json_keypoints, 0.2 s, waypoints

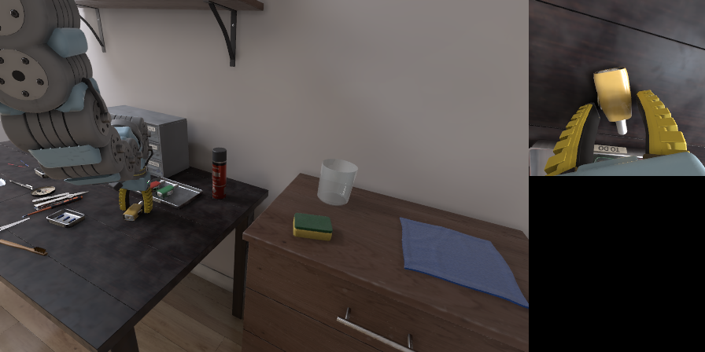R 43 396 13, -8 1 -100, -100 5 8, 55. Base. Camera 364 -373 514, 12 90 -42, 99 -10 8
{"arm": {"points": [52.7, 395.3, 132.2, 80.0, 393.9, 9.6, 5.8, 397.9, 15.7]}, "base": [0.0, 0.0, 0.000]}

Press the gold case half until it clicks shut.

{"arm": {"points": [49.4, 391.7, 149.8, 78.6, 390.0, 27.7, 5.0, 395.6, 32.4]}, "base": [-0.2, 0.0, 0.000]}
